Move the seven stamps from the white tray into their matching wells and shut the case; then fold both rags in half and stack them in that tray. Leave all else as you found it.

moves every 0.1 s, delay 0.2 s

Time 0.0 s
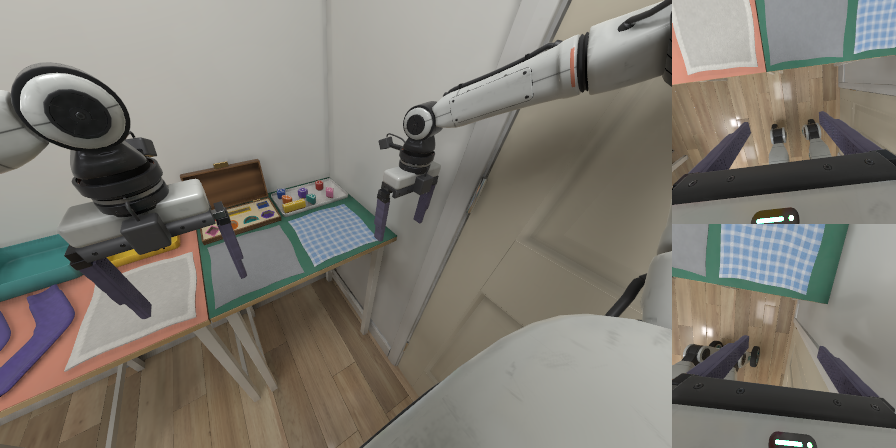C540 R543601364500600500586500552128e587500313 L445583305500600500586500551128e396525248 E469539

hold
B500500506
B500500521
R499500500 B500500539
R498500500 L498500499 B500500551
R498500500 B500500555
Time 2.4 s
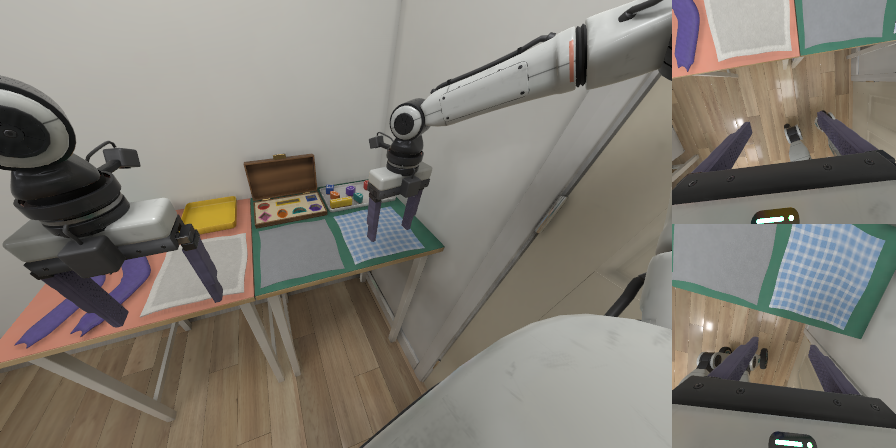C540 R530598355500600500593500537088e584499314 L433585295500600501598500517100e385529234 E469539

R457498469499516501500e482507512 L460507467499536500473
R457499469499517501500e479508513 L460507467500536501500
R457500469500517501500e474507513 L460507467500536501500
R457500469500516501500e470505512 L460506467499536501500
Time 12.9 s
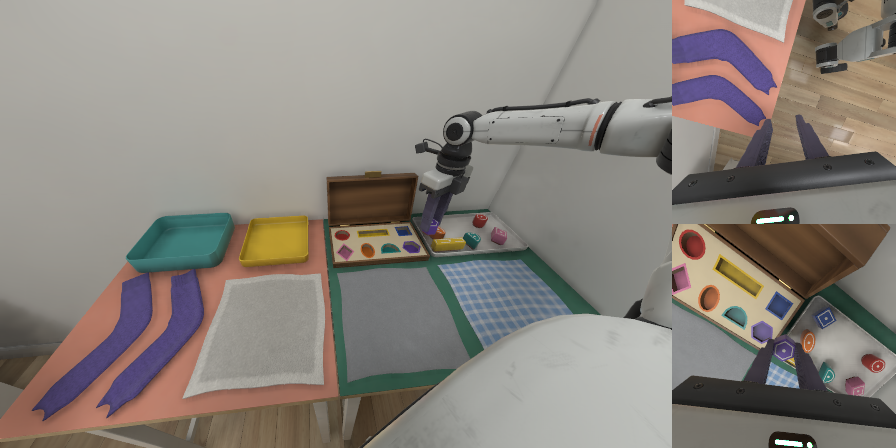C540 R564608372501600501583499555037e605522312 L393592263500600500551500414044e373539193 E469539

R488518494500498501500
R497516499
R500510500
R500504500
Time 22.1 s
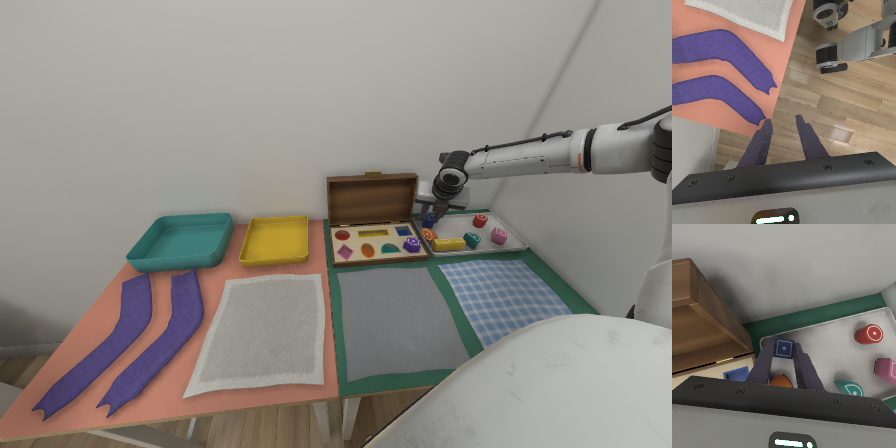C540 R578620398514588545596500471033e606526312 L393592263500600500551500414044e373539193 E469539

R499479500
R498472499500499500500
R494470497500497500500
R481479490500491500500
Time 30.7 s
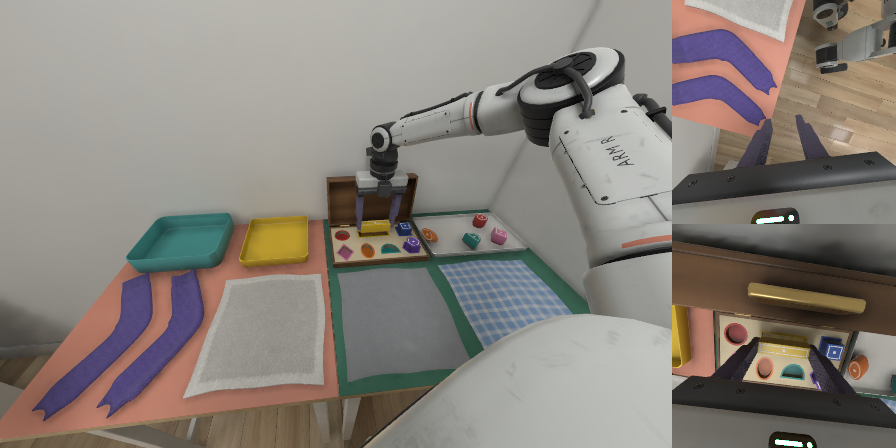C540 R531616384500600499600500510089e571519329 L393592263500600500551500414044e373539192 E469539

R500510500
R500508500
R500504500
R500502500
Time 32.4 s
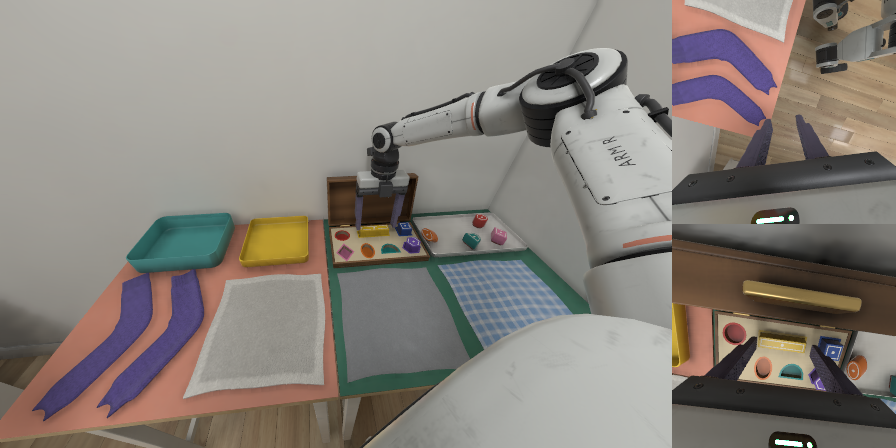C540 R532615384500600500599500511099e572519328 L393592263500600500551500414044e373539193 E469539

R554500493500494500500
R560501492500493499460
R561501492500493499474
R561501492500493500500
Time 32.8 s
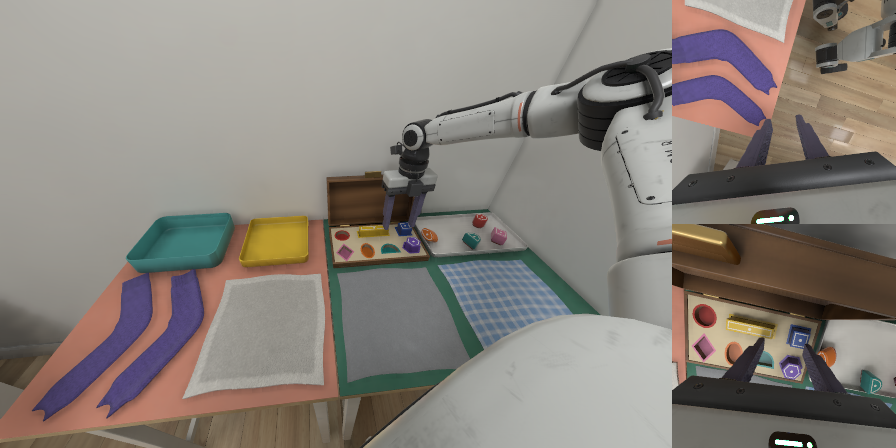C540 R555614381500600500598500520053e592519321 L393592263500600500551500414044e373539192 E469539

R561500492499493500500
R561500493499493499500
R561500493500493499500
R559500492500494499500
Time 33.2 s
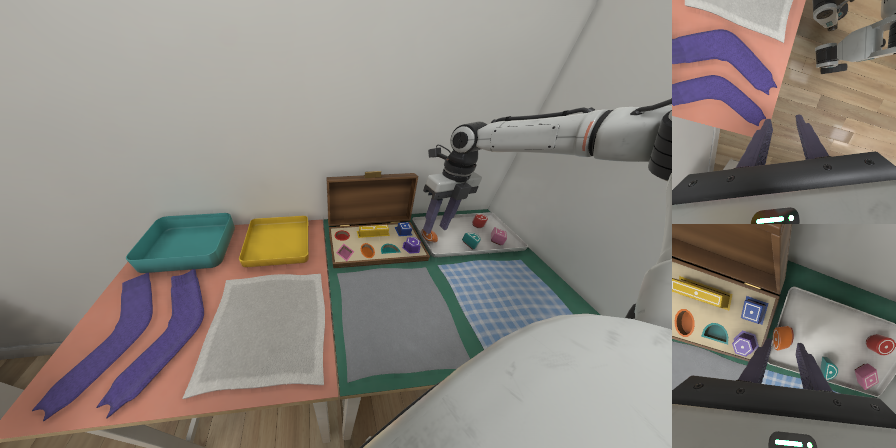C540 R582614377499600500595501531046e609527310 L393592263500600500551500414044e373539192 E469539

R549501494500495499500
R536501496500496499500
R520500497
R508499499
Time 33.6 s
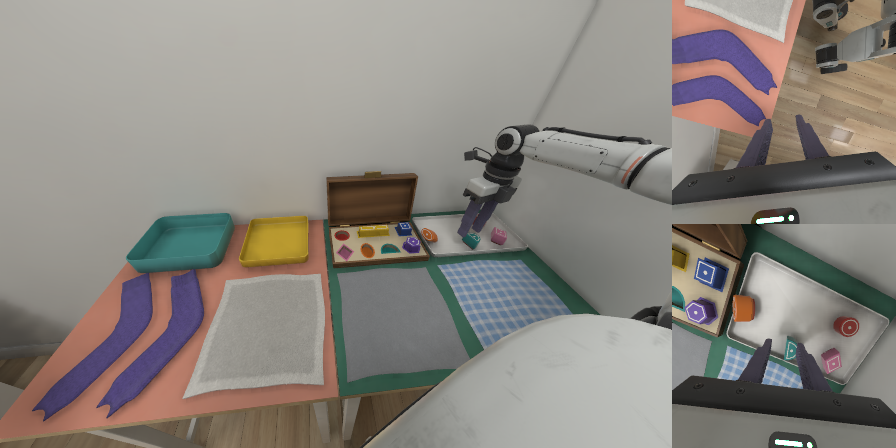C540 R602614375499600500592501538046e618542301 L393592263500600500551500414044e373539192 E469539

hold
R501499500500500499500
hold
hold
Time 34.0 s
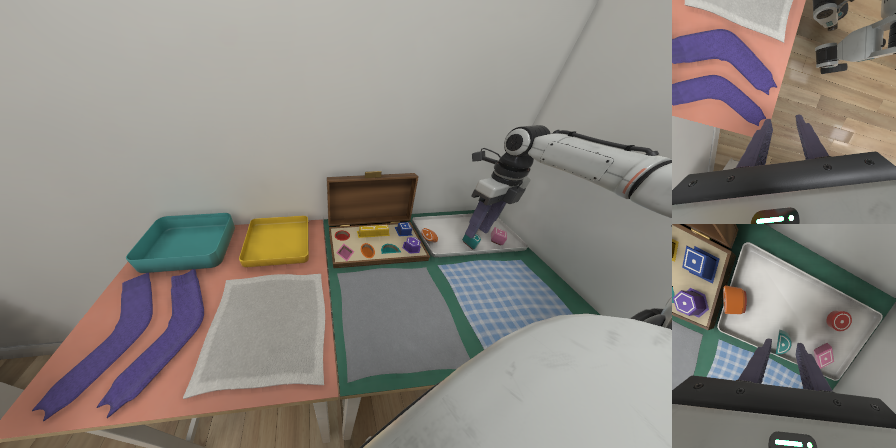C540 R605614374500600500592500539046e619544300 L393592263500600500551500414044e373539192 E469539

R500505501
R500510501
R501514500499501500500
R500515500
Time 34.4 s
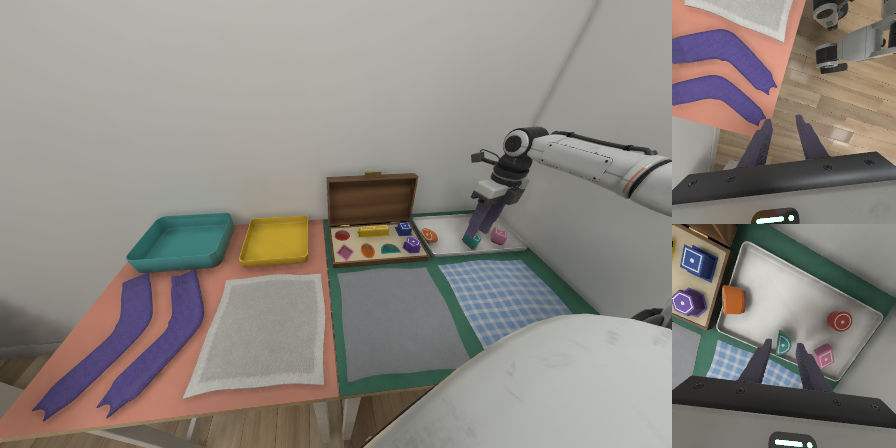C540 R605616374500600500592500539046e618542301 L393592263500600500551500414044e373539192 E469539

R500511500500500500500
R500506501501500500460
R500503501500500500460
R500501500500500500460
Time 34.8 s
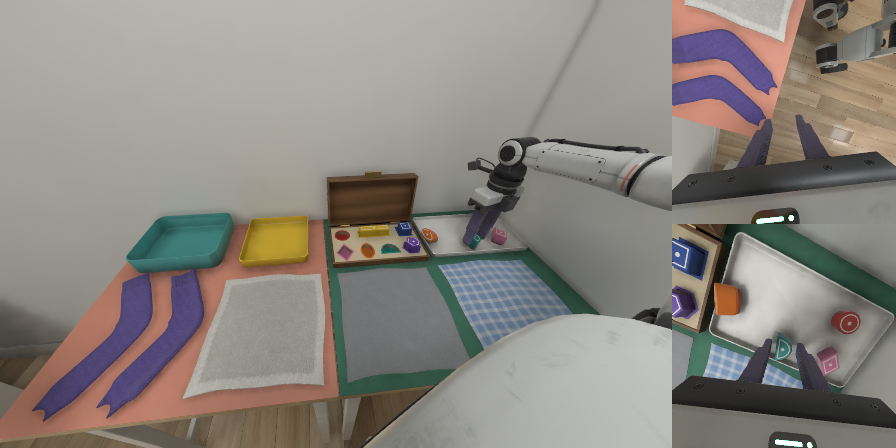C540 R605621374500600500592500538046e618540302 L393592263500600500551500414044e373539192 E469539

R500499500500500500467
R500500500
hold
R500498500
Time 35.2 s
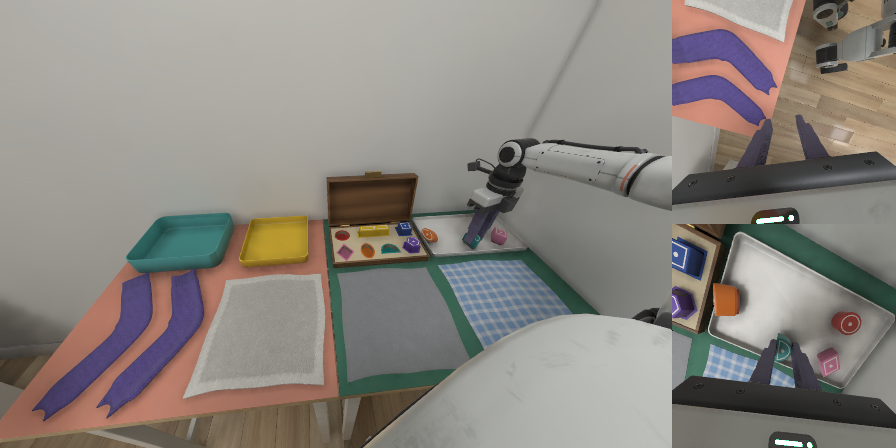C540 R605621374500600500592500538028e617539302 L393592263500600500551500414044e373539193 E469539

R500489500
R499479500
R497472499500499500500
R494470499500496500500
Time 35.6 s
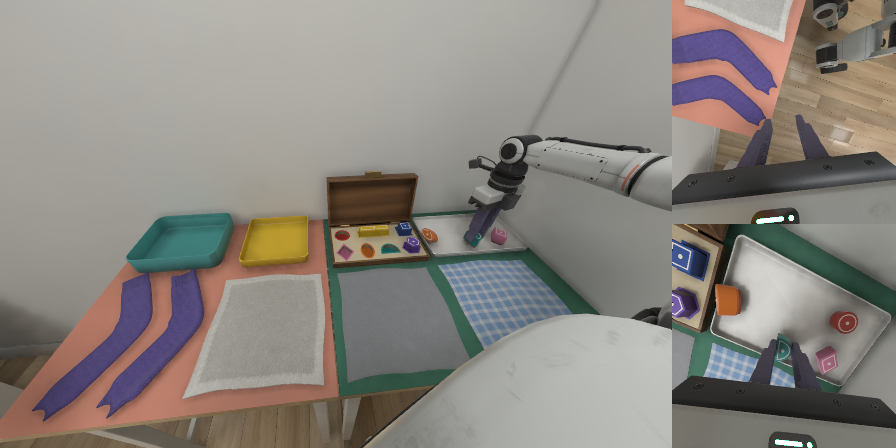C540 R605618374500600500592500538028e618540302 L393592263500600500551500414044e373539192 E469539

R481479498500488500500
R466490496500480500500
R452497494500473500500
R443499494500468500500
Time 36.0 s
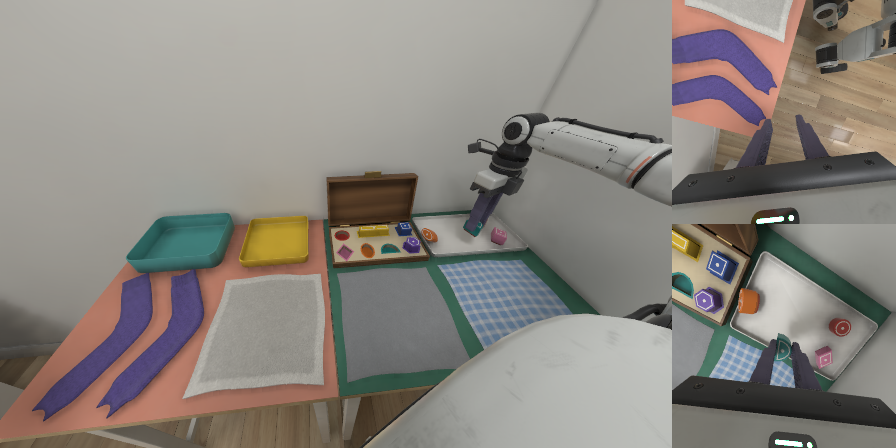C540 R596608374501600500585500553028e618538302 L393592263500600500551500414044e373539193 E469539

R440500493500466500500
R440500494500466501500
R440500494500466502500
R440499494500466502500
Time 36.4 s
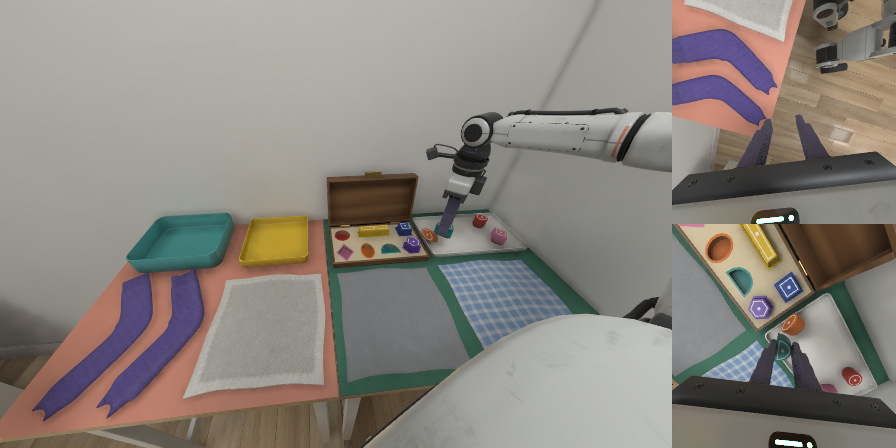C540 R571608371502600500549499587028e609524308 L393592263500600500551500414044e373539193 E469539

R442500494500467501500
R447502495500470501500
R462509497500478501500
R478515499500487501500
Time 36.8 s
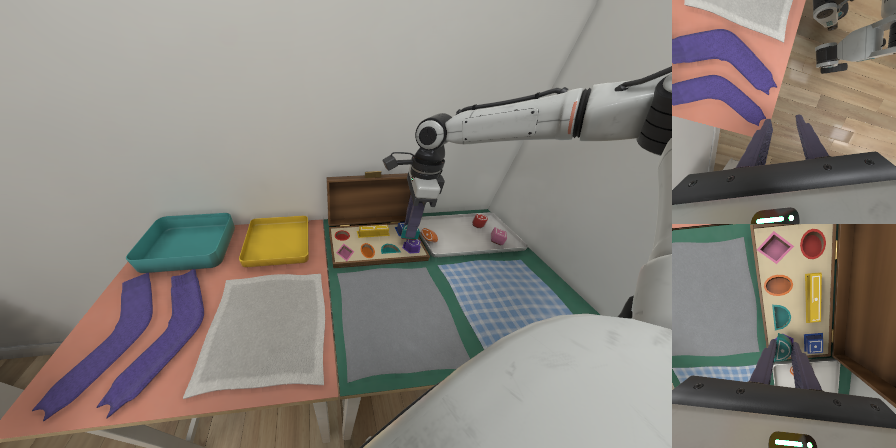C540 R546608368501600500502500600028e595516317 L393592263500600500551500414044e373539193 E469539

R490516500
R497514501500499501500
R500508501
hold
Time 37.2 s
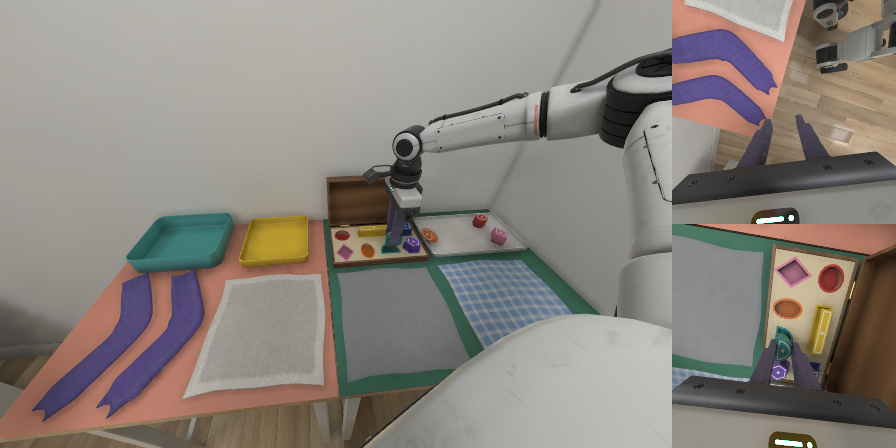C540 R540615368500600500490500599028e590518321 L393592263500600500551500414044e373539193 E469539

R500500500
R500500500
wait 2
R500501499
R500503499
R500506499
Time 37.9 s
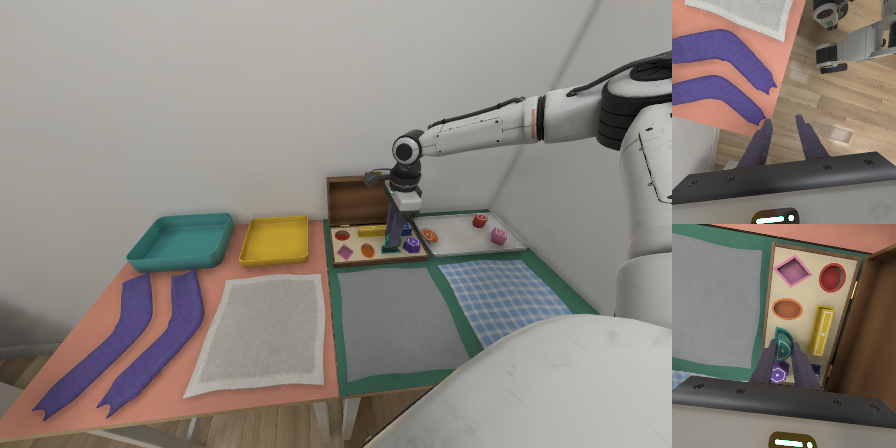C540 R540616368500600500490500599028e590518321 L393592263500600500551500414044e373539192 E469539

R500508500
R500509500
R500509500
R500508500
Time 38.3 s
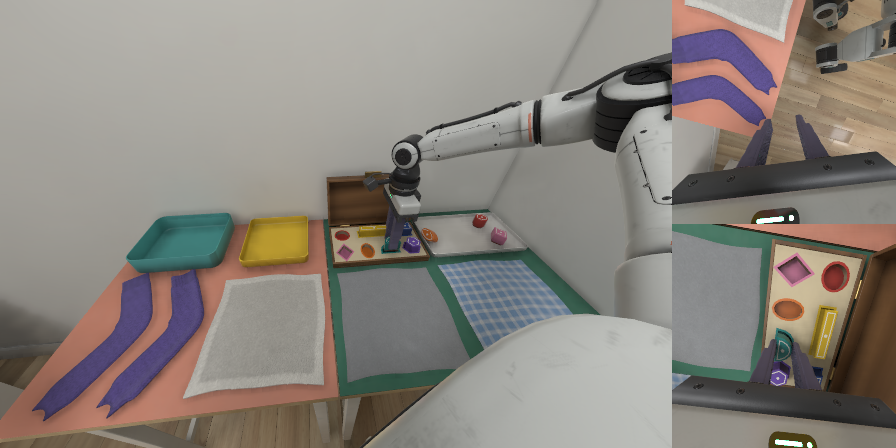C540 R540619367500600500490500599028e590519321 L393592263500600500551500414044e373539192 E469539

R500505500
hold
hold
R500501500500500500511
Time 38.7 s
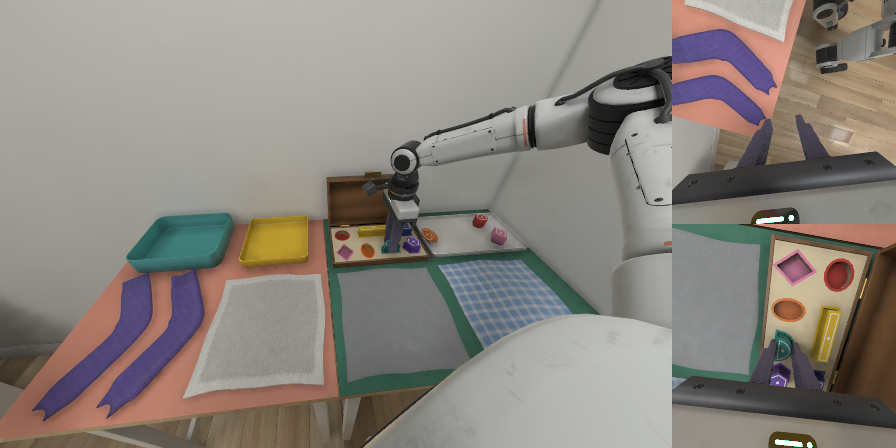C540 R540621367500600500490500599028e589520322 L393592263500600500551500414044e373539193 E469539

hold
hold
hold
R500494500
R500485500
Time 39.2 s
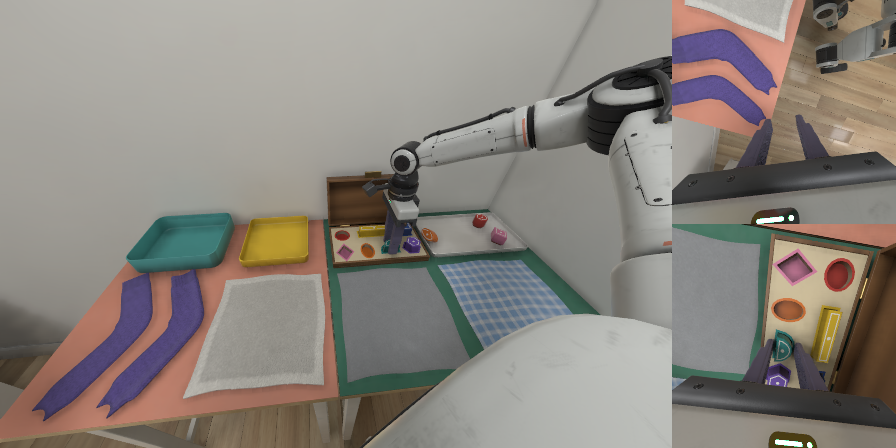C540 R540621367500600500490500599039e589520322 L393592263500600500551500414044e373539192 E469539

R502480501501500501500
R506482502501500502500
R518488506502499505525
R533495511504499509500
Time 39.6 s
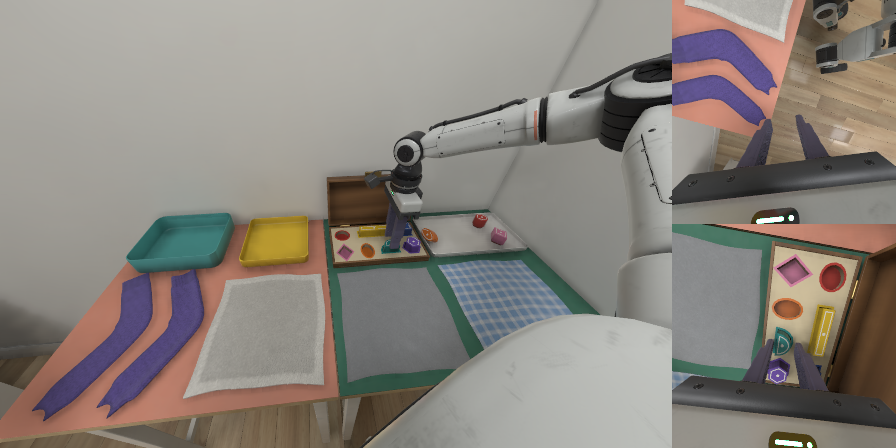C540 R541615368499600501490499599039e591518320 L393592263500600500551500414044e373539193 E469539

R545499514506498512500
R551500516508498514500
R550500516508498514500
R545501514507498512500
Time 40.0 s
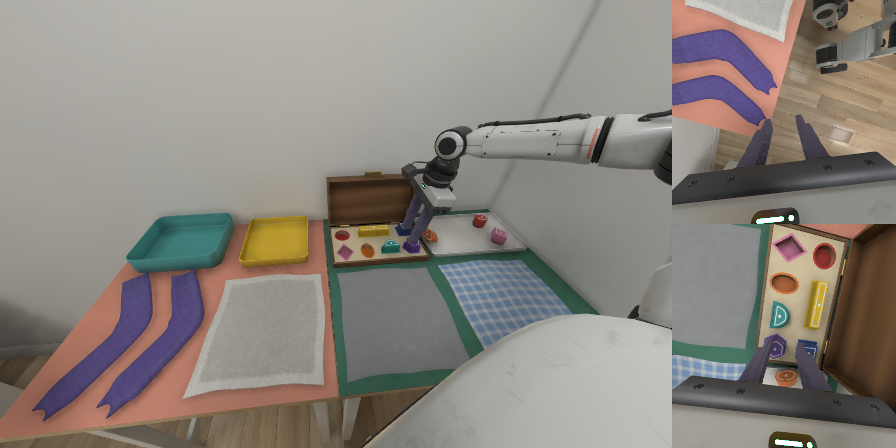C540 R559612374481598510488488599064e614533306 L393592263500600500551500414044e373539192 E469539

R534500511505499508500
R520500506502500504500
R508499503501500501500
R502500501
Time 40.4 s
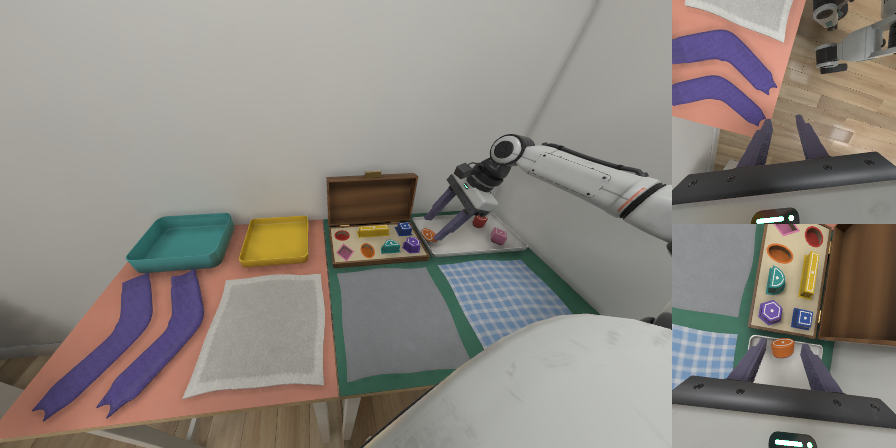C540 R574612378467593516489479597064e621552296 L393592263500600500551500414044e373539192 E469539

R501500500
hold
hold
R500501500502500499500
R499501500505500498500e503510492
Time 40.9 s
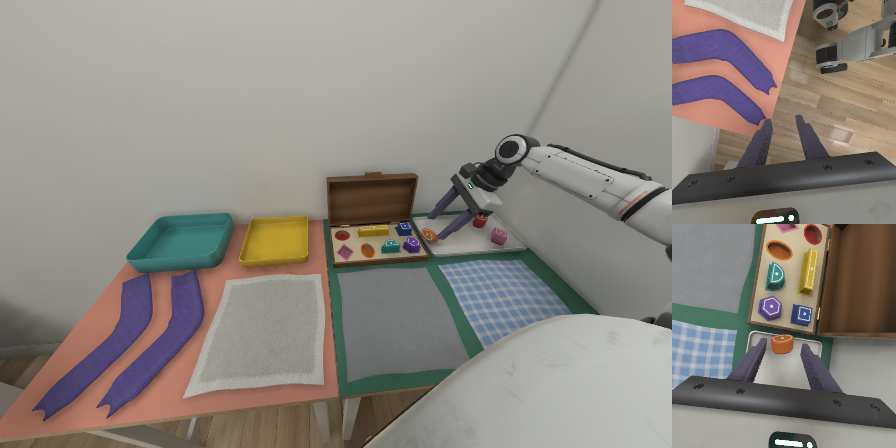C540 R575612378468593517489479597064e621553296 L393592263500600500551500414044e373539192 E469539

R498501499509501496500
R498501499513502494500
R498501500516503493500
R499501500516503492500
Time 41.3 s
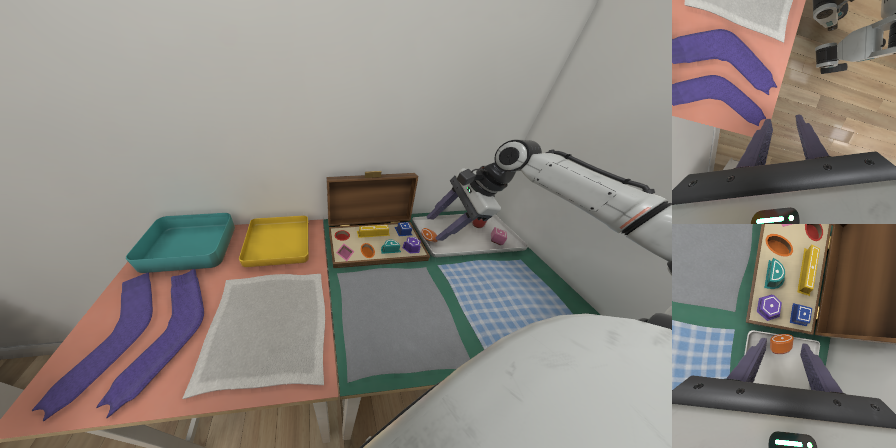C540 R574613378474592529488467594064e622561290 L393592263500600500551500414044e373539193 E469539

R499501500515503491500
R498500500515503491500
R499500499515503490500
R499500498515503490500
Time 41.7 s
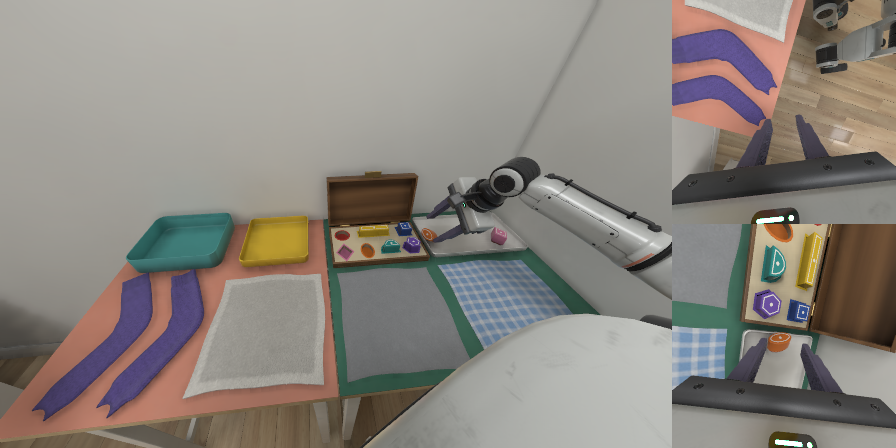C540 R574613378487585551487447584064e623569282 L393592263500600500551500414044e373539193 E469539

R499500498514503490500
R499499499514504489500
R500499499514505489500
R499499498513505489500
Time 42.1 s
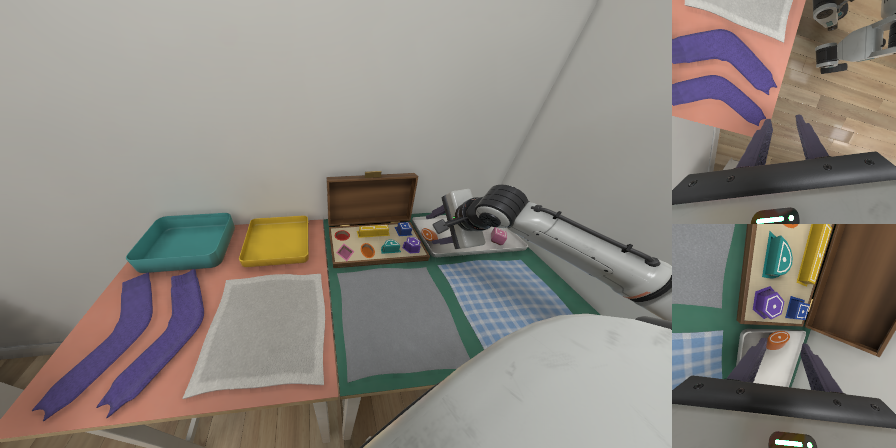C540 R573613377503572569481433571064e623572277 L393592263500600500551500414044e373539193 E469539

R499499497513505488500e498498510
R499498498513505488500
R500497498513505488500
R500497497512506488500
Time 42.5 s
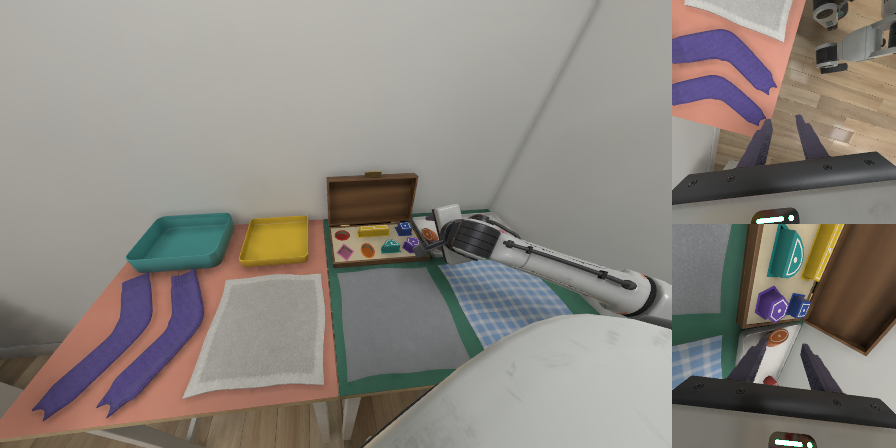C540 R572612376518558580475424560064e623572279 L393592263500600500551500414044e373539193 E469539

R499497497511506489500
R499498497509505491500
R499500497506503494500
R499500498503502497500
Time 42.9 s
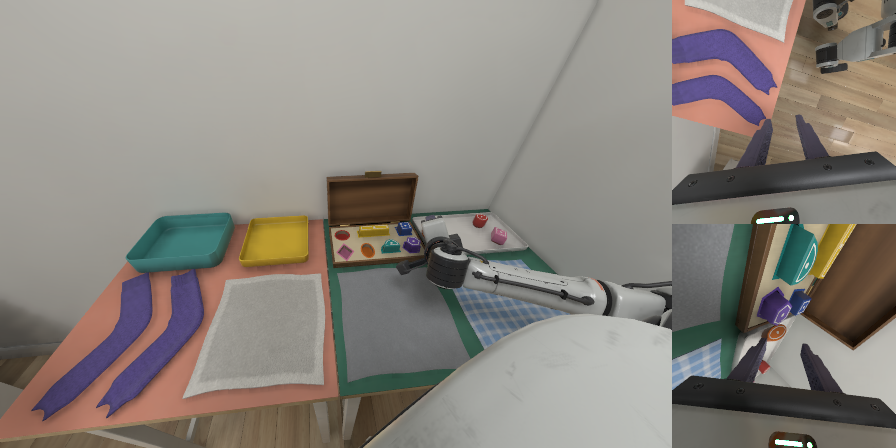C540 R572611375533539586466420549064e619576286 L393592263500600500551500414044e373539193 E469539

hold
hold
hold
hold
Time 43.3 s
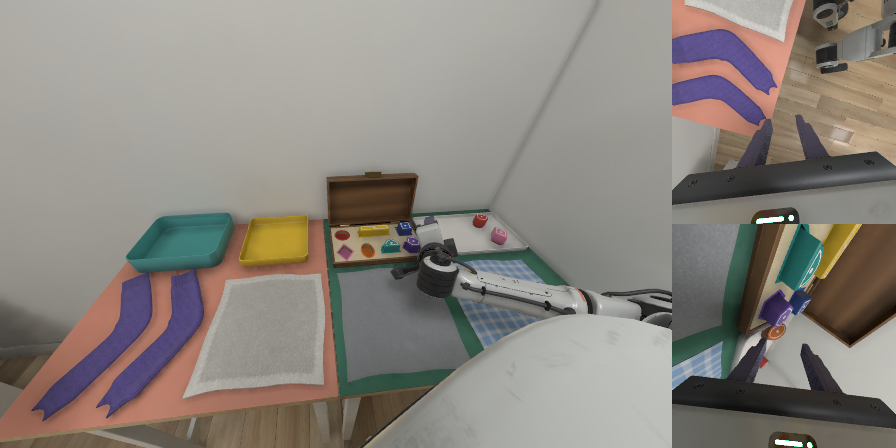C540 R572611374537533587464419547064e615581286 L393592263500600500551500414044e373539193 E469539

R500501501497500500503
R499501501494500499500
R498501502489501499500
R496501503484502499500
R496502503481503499500
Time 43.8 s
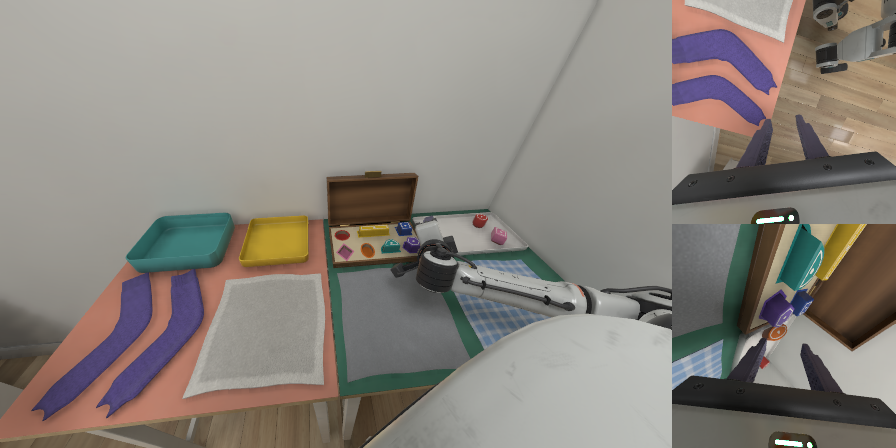C540 R572611375538541583464424554067e614581288 L393592263500600500551500414044e373539193 E469539

R496502502480502498500
R495501502479502498500
R495501502480502497500
R495501502480501497500
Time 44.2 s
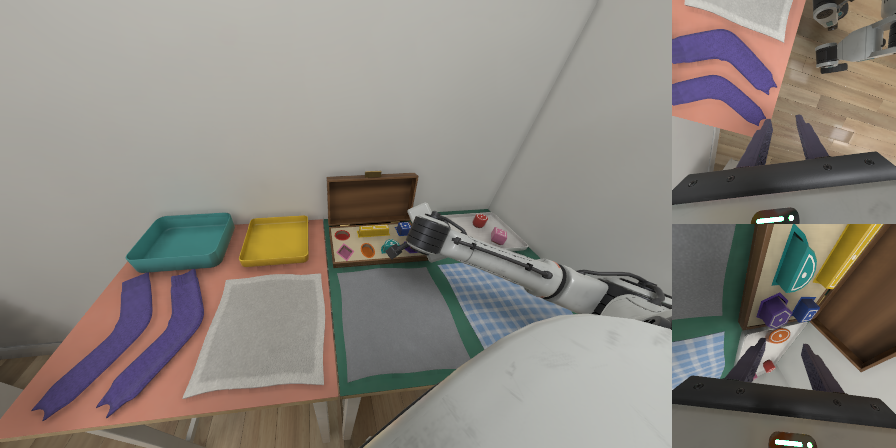C540 R570612376542563566465445576067e607583297 L393592263500600500551500414044e373539193 E469539

R495500501480501496500e477496526
R494499501481501496500e487474531
R495499501483501496500e496456532
R500498501486501497500e497459525
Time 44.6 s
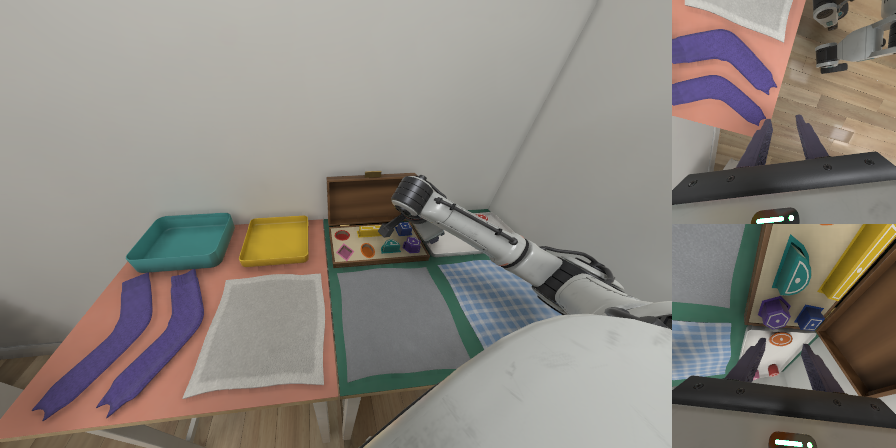C540 R567612376546576546464469588067e599584306 L393592263500600500551500414044e373539193 E469539

R500498501488501498500e495472517
R499499501492500499500e496481511
hold
hold
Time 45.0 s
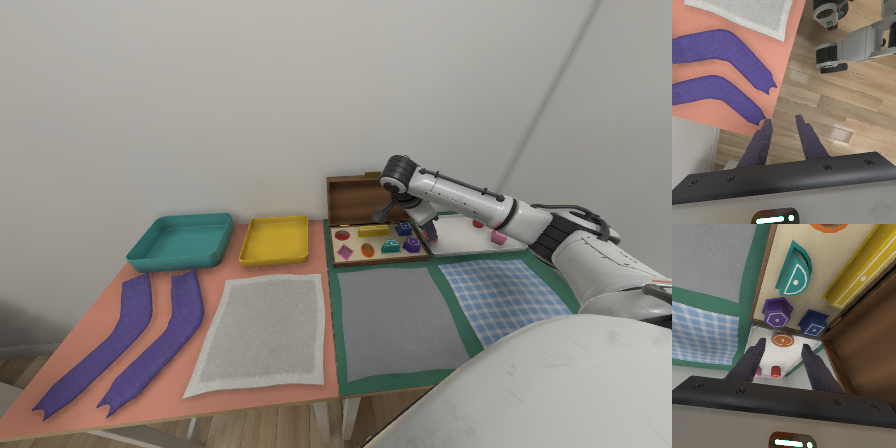C540 R567612377551581529464489593067e596568317 L393592263500600500551500414044e373539193 E469539

hold
hold
R501509500
R503519501
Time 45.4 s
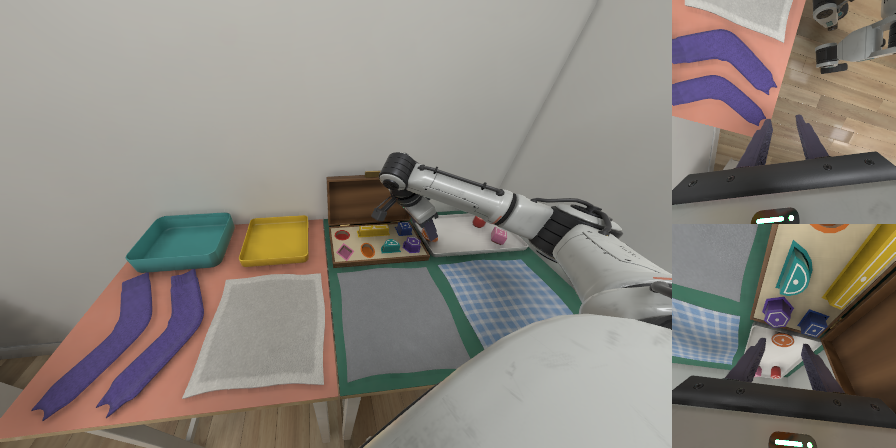C540 R567612377551581528464490593067e596566318 L393592263500600500551500414044e373539193 E469539

R509521504
R514516507501500500500
R512510506
R507506503500500500460
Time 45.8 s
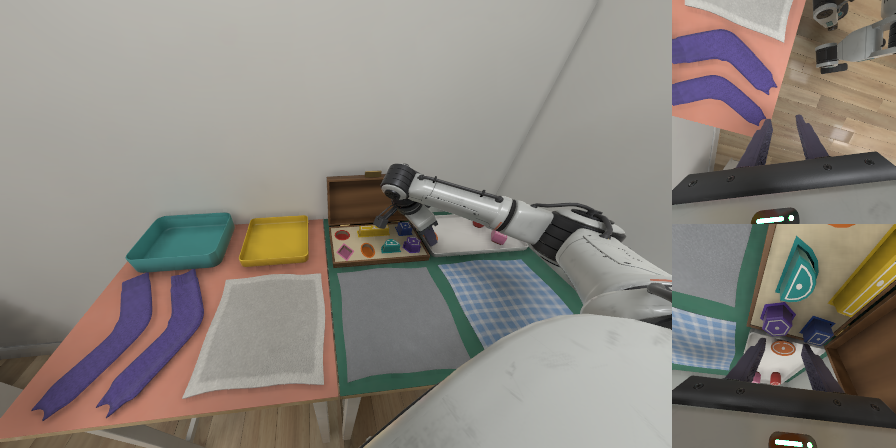C540 R570619378551581529464490593067e598567316 L393592263500600500551500414044e373539193 E469539

R503502502500500500460
R501500500500500500460
R500500500
hold
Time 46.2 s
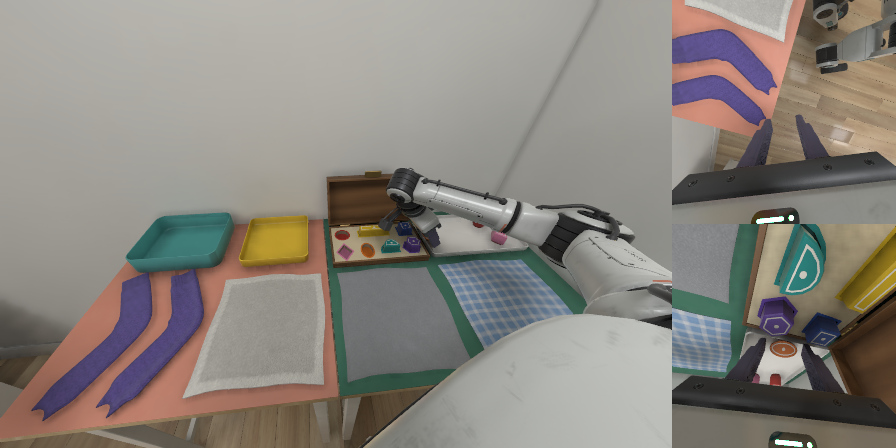C540 R572621379551581529464490593067e599566316 L393592263500600500551500414044e373539193 E469539

R499500500500500500460
R499500500500500500490
R498499499500500500490
R496497498500500500490
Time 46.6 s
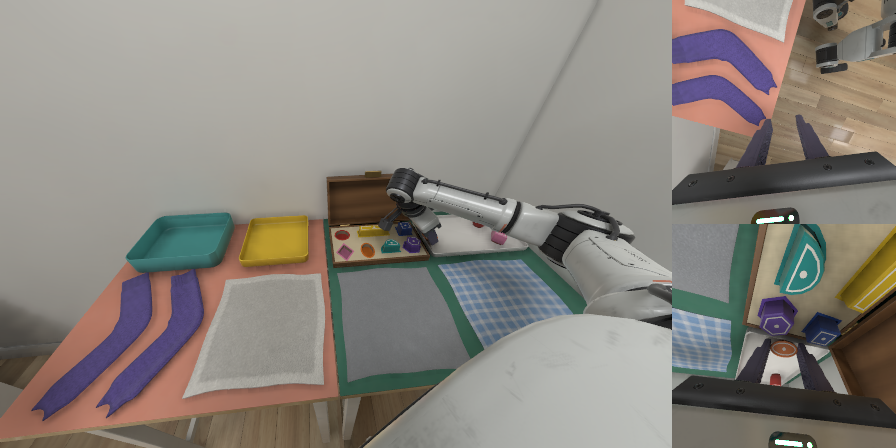C540 R572621379551581529464490593049e599567316 L393592263500600500551500414044e373539193 E469539

R493495497
R492491497
R495480498
R498470499500500501500
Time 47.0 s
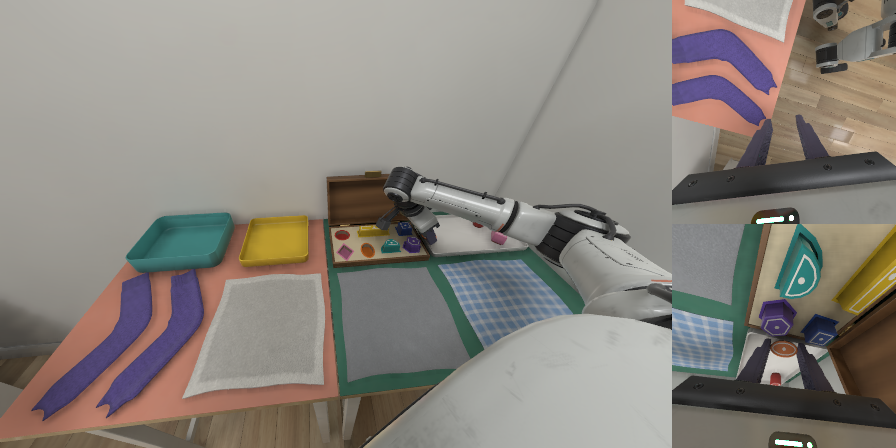C540 R570619378551581529464490593049e598567317 L393592263500600500551500414044e373539193 E469539

R497469498499501502500e499487505
R493475498499501504500e500484505
R485486496498502508500e500486504
R477496493496503514500e499491503
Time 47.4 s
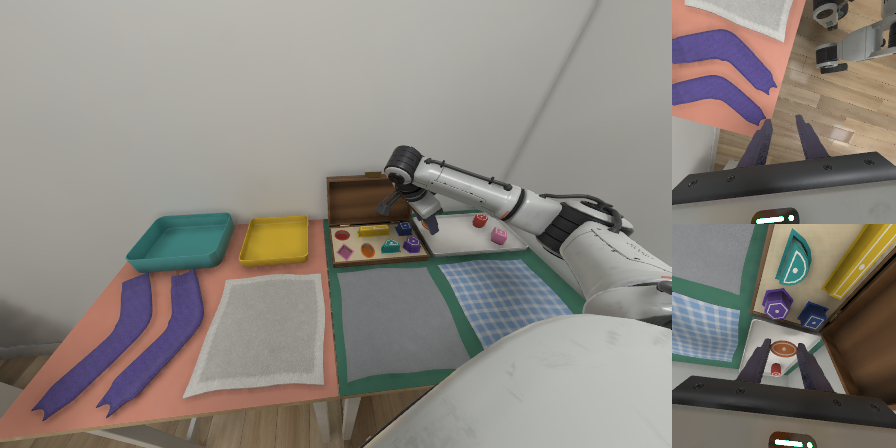C540 R568607377548583528465489593049e598562318 L393592263500600500551500414044e373539193 E469539

R471502492495504518500e499496502
R467503491494505519500
R466502490494505520500
R466501491494504520500
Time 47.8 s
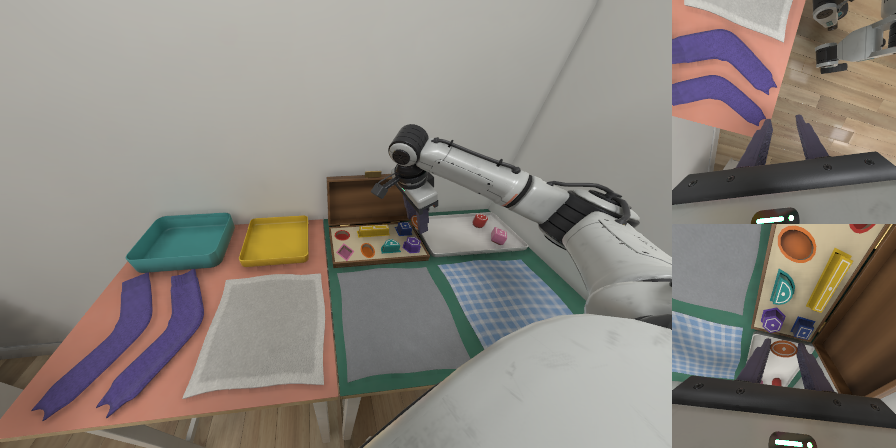C540 R556606374528594519473488596049e597559320 L393592263500600500551500414044e373539193 E469539

R466501491493504520500
R465501490493504520500
R465500490493504519500
R466499491493503519500
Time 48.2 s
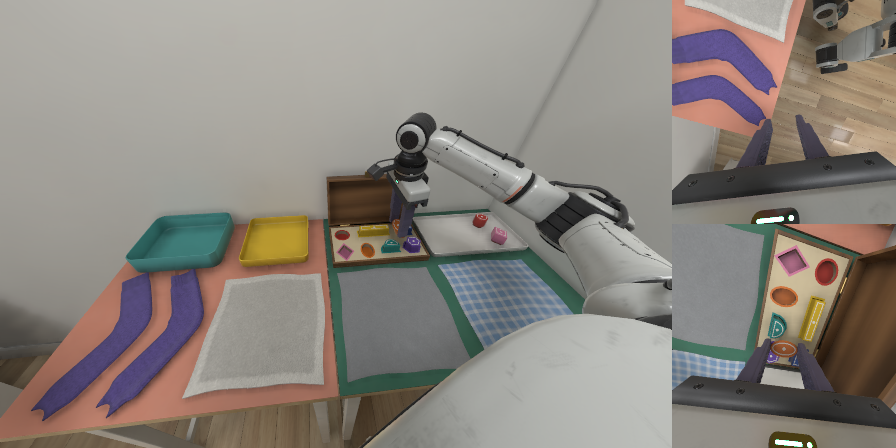C540 R541606370500600509483491598049e597561319 L393592263500600500551500414044e373539192 E469539

R468500491492503519500
R471502492493503517500
R479509494495502512500
R488516497497501507500
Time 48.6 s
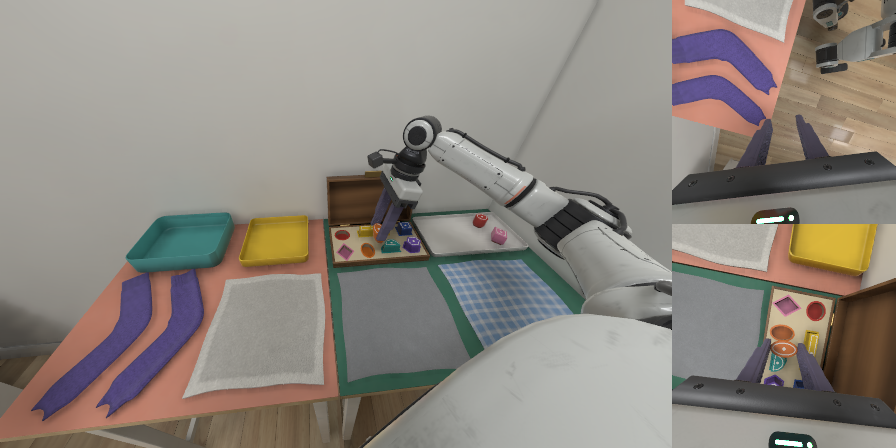C540 R526607366473596499489498599049e597564318 L393592263500600500551500414044e373539193 E469539

R494518498499500504500
R498515499
R500508500
hold
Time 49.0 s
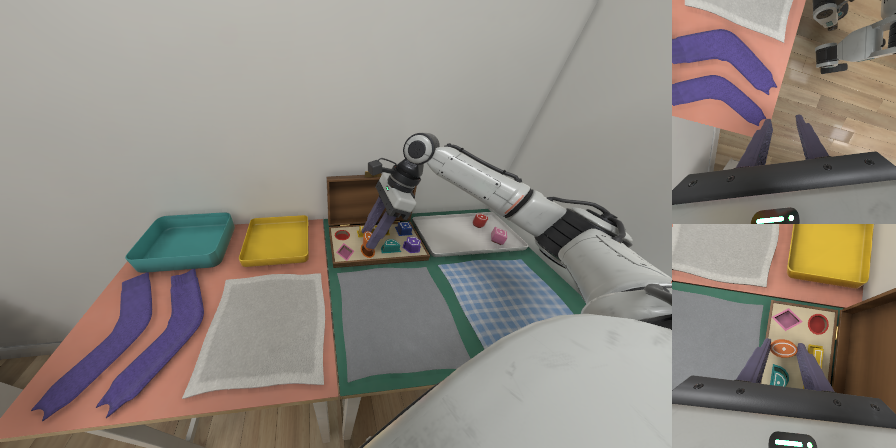C540 R523613365466594497490500599049e598567316 L393592263500600500551500414044e373539193 E469539

hold
hold
R502501500
R503503501500499500500
R502505501
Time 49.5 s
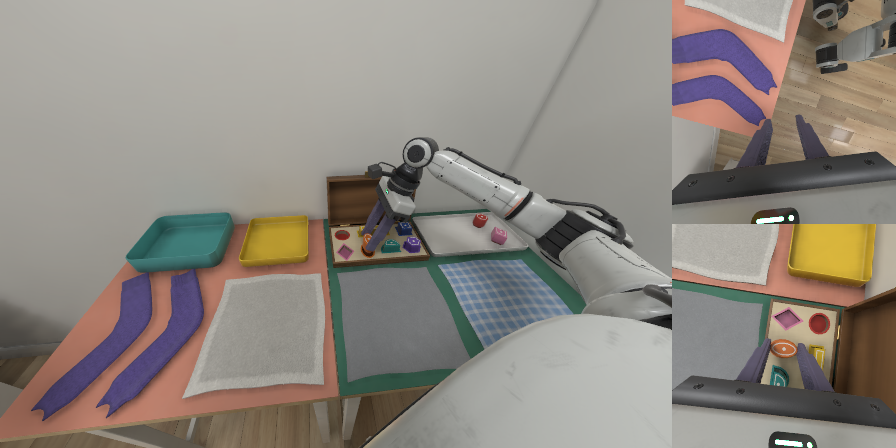C540 R523614365466594497490500599049e599567316 L393592263500600500551500414044e373539193 E469539

R500508500
R500510500
R500510500
R500507500
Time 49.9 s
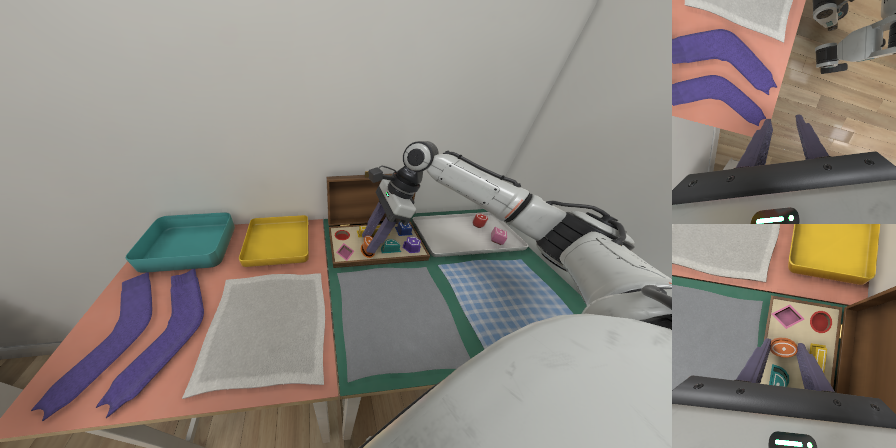C540 R524617365466594496489500599049e599567316 L393592263500600500551500414044e373539193 E469539

R500504500
R500502500
hold
hold
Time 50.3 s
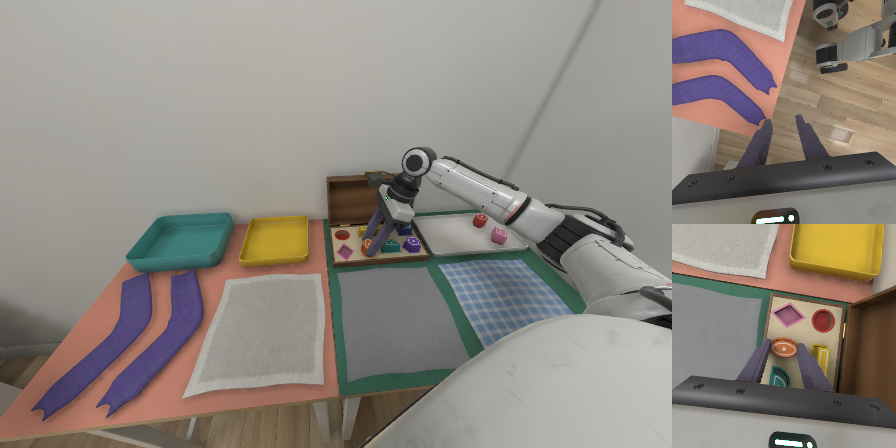C540 R524619366466594497489500599049e599568315 L393592263500600500551500414044e373539193 E469539

R500501500500500500511
hold
hold
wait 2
R500500500
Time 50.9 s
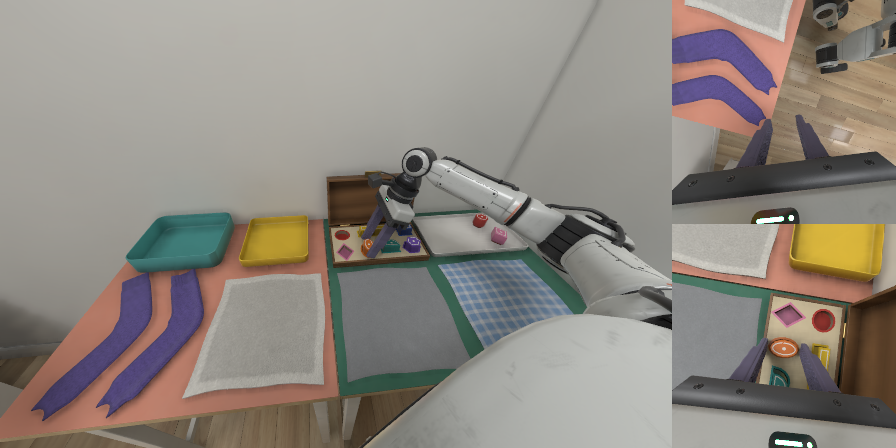C540 R524620365466594497489500599060e599568315 L393592263500600500551500414044e373539193 E469539

R500495500
R500487500
R503482501500501500500
R507483503499504499500
R518489507499510500494
